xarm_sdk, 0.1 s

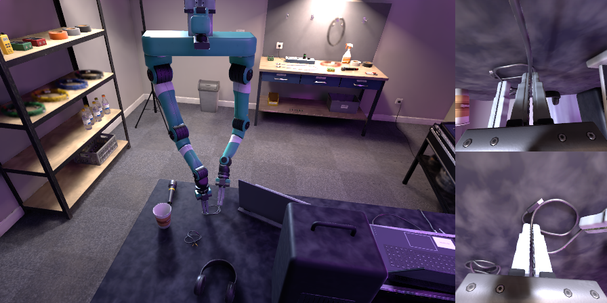R 299 -1 27, 13 9 -99, -25 97 5, 4. L 253 82 33, 70 -19 -68, 26 97 0, 4. Base. Camera 1301 -33 1097, -82 11 -56, 12 99 3
right.set_servo_cartesian([298.8, -0.5, 26.9, 176.9, 8.7, -165.8])
right.set_gripper_position(41)
left.set_servo_cartesian([253.3, 81.6, 33.3, 179.9, 46.9, 164.9])
left.set_gripper_position(41)
base.move(0.0, 0.0, 0.0)

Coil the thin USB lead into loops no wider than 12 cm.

right.set_servo_cartesian([298.9, -0.5, 26.9, 172.3, 5.2, -201.8])
right.set_gripper_position(0)
left.set_servo_cartesian([270.1, 63.1, 33.2, 180.5, 47.6, 165.3])
left.set_gripper_position(0)
base.move(0.0, 0.2, 0.0)
